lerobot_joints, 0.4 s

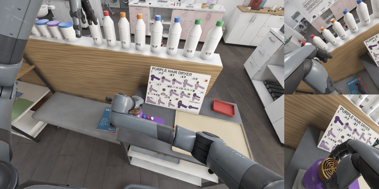R joints 43 5 -68 86 4 -102 102, 519 90 1047, 2 1 -100, 88 -47 2, 52, tips 17 12 124, 27 80 125, 6 81 125, -14 43 57. L joints 59 59 -12 113 64 -112 44, 562 252 1471, 0 0 -100, -100 0 0, 96, tips 17 13 122, 29 -106 123, 6 -107 125, -18 -107 121. Torso joints 872. Base. Camera 129 9 1624, 66 7 -75, 10 -99 0
{"right_j1.pos": 42.7, "right_j2.pos": 5.3, "right_j3.pos": -67.9, "right_j4.pos": 85.6, "right_j5.pos": 3.7, "right_j6.pos": -101.9, "right_j7.pos": 102.0, "right_grip.pos": 54, "right_thumb_x.pos": 16.9, "right_thumb_y.pos": 12.1, "right_thumb_z.pos": 123.6, "right_index_x.pos": 26.6, "right_index_y.pos": 79.9, "right_index_z.pos": 124.7, "right_middle_x.pos": 5.6, "right_middle_y.pos": 81.4, "right_middle_z.pos": 124.7, "right_ring_x.pos": -13.5, "right_ring_y.pos": 42.5, "right_ring_z.pos": 56.7, "left_j1.pos": 59.3, "left_j2.pos": 58.5, "left_j3.pos": -11.8, "left_j4.pos": 113.3, "left_j5.pos": 63.8, "left_j6.pos": -112.2, "left_j7.pos": 43.5, "left_grip.pos": 100, "left_thumb_x.pos": 16.8, "left_thumb_y.pos": 12.6, "left_thumb_z.pos": 122.0, "left_index_x.pos": 29.1, "left_index_y.pos": -106.0, "left_index_z.pos": 123.5, "left_middle_x.pos": 5.6, "left_middle_y.pos": -106.9, "left_middle_z.pos": 124.6, "left_ring_x.pos": -18.0, "left_ring_y.pos": -107.0, "left_ring_z.pos": 121.0, "t1.pos": 872.0, "forward.pos": 0.0, "left.pos": 0.0, "turn_left.pos": 0.0}

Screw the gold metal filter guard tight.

{"right_j1.pos": 43.2, "right_j2.pos": 0.1, "right_j3.pos": -66.1, "right_j4.pos": 79.2, "right_j5.pos": 3.1, "right_j6.pos": -107.8, "right_j7.pos": 109.5, "right_grip.pos": 60, "right_thumb_x.pos": 16.9, "right_thumb_y.pos": 8.9, "right_thumb_z.pos": 123.2, "right_index_x.pos": 26.6, "right_index_y.pos": 82.6, "right_index_z.pos": 124.7, "right_middle_x.pos": 5.6, "right_middle_y.pos": 84.9, "right_middle_z.pos": 124.8, "right_ring_x.pos": -13.5, "right_ring_y.pos": 41.3, "right_ring_z.pos": 58.0, "left_j1.pos": 59.3, "left_j2.pos": 58.5, "left_j3.pos": -11.7, "left_j4.pos": 113.3, "left_j5.pos": 63.8, "left_j6.pos": -112.1, "left_j7.pos": 43.6, "left_grip.pos": 100, "left_thumb_x.pos": 16.8, "left_thumb_y.pos": 12.6, "left_thumb_z.pos": 122.0, "left_index_x.pos": 29.1, "left_index_y.pos": -106.0, "left_index_z.pos": 123.5, "left_middle_x.pos": 5.6, "left_middle_y.pos": -106.9, "left_middle_z.pos": 124.6, "left_ring_x.pos": -18.0, "left_ring_y.pos": -107.0, "left_ring_z.pos": 121.0, "t1.pos": 872.2, "forward.pos": 0.0, "left.pos": -0.1, "turn_left.pos": 0.0}
